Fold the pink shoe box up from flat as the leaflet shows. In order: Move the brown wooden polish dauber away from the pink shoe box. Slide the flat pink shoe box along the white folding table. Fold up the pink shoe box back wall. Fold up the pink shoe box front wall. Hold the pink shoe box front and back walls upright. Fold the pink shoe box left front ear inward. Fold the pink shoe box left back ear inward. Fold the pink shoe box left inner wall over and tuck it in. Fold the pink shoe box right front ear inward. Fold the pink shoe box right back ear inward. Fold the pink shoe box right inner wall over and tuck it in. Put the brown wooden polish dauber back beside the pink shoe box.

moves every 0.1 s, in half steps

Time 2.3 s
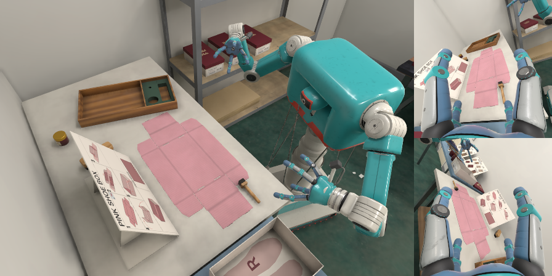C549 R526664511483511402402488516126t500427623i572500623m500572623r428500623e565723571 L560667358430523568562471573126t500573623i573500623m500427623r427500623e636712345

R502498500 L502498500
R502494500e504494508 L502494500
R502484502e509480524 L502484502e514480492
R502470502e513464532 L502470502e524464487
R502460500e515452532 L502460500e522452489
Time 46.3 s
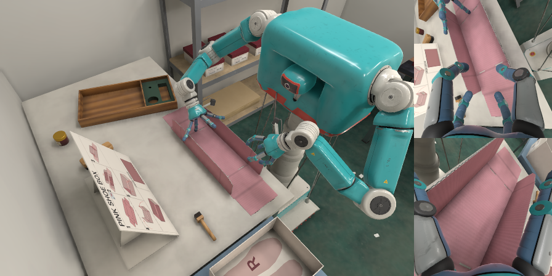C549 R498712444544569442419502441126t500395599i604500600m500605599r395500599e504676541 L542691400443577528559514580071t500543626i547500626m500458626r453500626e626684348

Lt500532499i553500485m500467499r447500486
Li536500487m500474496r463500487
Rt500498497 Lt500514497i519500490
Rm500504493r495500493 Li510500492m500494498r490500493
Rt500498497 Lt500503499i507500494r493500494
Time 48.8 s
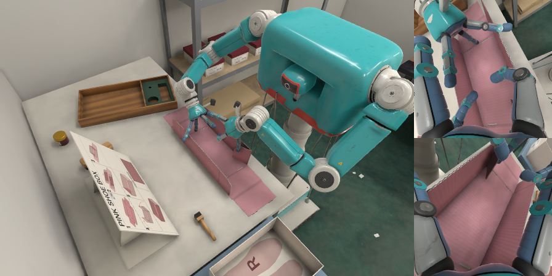C549 R498712444543569442419502442126t500395599i604500600m500605599r395500599e504676541 L513700432450577539562501579034t500527612i596500608m500480610r403500608e595686372

L489470466502500500500t500498499m500499500r501500501
Rm500505492r495500492 L491456444502494500500t500495499
Rm500505492r495500492 L498446434500486500500r501500501e501480460
R498502498m500505492r495500492 L488458430500482500500
R492502492m500505491r495500491 L468482425500480500500i500500499r497500497
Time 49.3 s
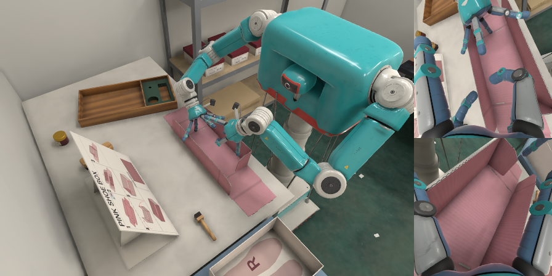C549 R497712444543569442419502442126t500395599i604500600m500605599r395500599e504676541 L510689415446577534553500585032t500523611i596500609m500477611r405500609e595681364

R492502492m500505491 L456496421500478500500r499500499
R496502496m500505491 L452498423500478500500i501500499r499500499
Rm500505491 L452498423498478500500i501500500r498500498
Rm500505491 L454498423498478500500
Rm500505491 L454500423500478500500
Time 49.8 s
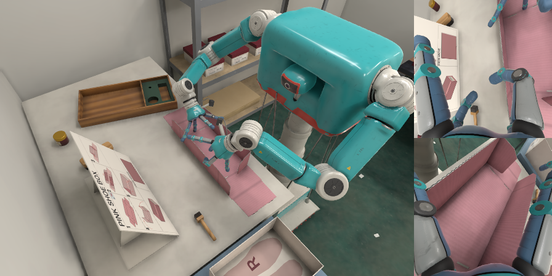C549 R496712443543569442419503442126t500395599i604500600m500605599r395500599e503676539 L497689393440577522534500594032t500523611i597500608m500477611r405500610e593677360

Rm500505491 L454502423500478500500
Rm500505491 L469526443500480502500
Rm500505491 L487560468500484502500
Rm500505491 L526558497500486500500e536534507
Rm500505491 L563528523498484500500e554542505
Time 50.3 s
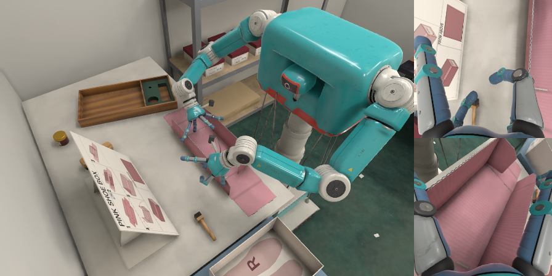C549 R496712443543569442419503442126t500395599i604500600m500605599r395500599e503676539 L495699383437577511518500598032t500523611i596500609m500477611r405500610e595679360

Rm500505490 L563506555498488500500
Rm500505490r495500491 L540500585r499500499
Rm500505490r495500491 L498498594
Rm500505490r495500491 L458498585r498500498
Rm500505490r495500491 L435498562
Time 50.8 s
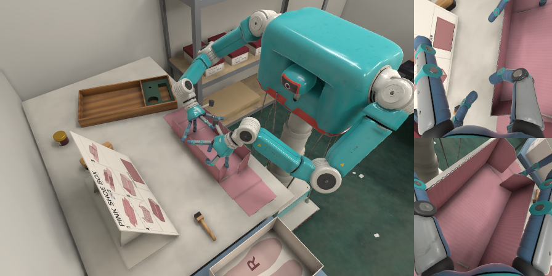C549 R496712443544569443419503442126t500395599i604500600m500605599r395500599e503676539 L496700405437577509515501599032t500523611i596500609m500477611r406500610e595685371

Rm500505490r495500491 L435498530r497500497
Rm500505490r495500491 L450498507502498500500
Rm500505490 L472496499r497500497
Rm500505490 L504486498r496500496e500496490
Rm500505490 L536470501
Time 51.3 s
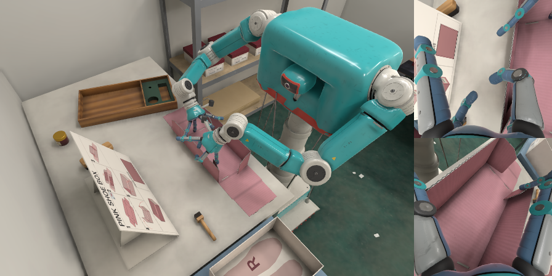C549 R496712443544569443419503442126t500395599i604500600m500605599r395500599e503676539 L489698406437577509514500599032t500523611i596500609m500477611r405500610e586680375

Rm500506490 L554456489500496500500r496500496
Rm500506490r495500491 L555446473500488500500r497500497
Rm500506490 L539460475498488500500r498500498
Rm500506490 L516482490
Rm500506489
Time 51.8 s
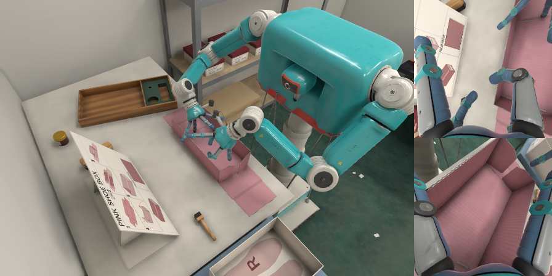C549 R496712443544569443419503442126t500395599i604500600m500605599r395500599e503676539 L499689402436577504507501600032t500523611i596500609m500477611r404500609e591682371

Rm500506489
Rm500506489r495500491
Rm500506489r495500491
Rm500506489r495500491
Rm500506489r495500491 L506500496502498498500
R504502502m500506489r495500491 L532512479508492488500
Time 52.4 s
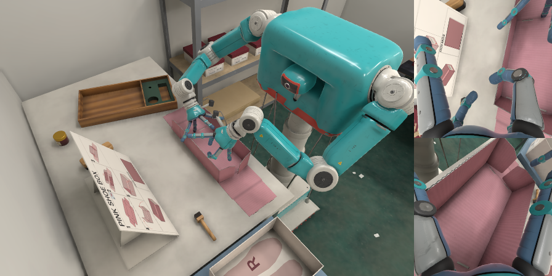C549 R496712443544569443419503442126t500395599i604500600m500605599r395500599e503676539 L500689402437577504506500600032t500523611i596500609m500477611r404500609e591682371

R508502504m500506489r495500491 L557524463514484480500
R506508504496500498500m500506489r495500491 L565526456513482478500e540518485
R504512504m500506489r495500491 L567526456513482476500e540516483
R504516504496500496500m500506489r495500491 L567526456513480476500e540518487
R504520504494500494500m500506489r495500491 L565528456515480476500e542518489
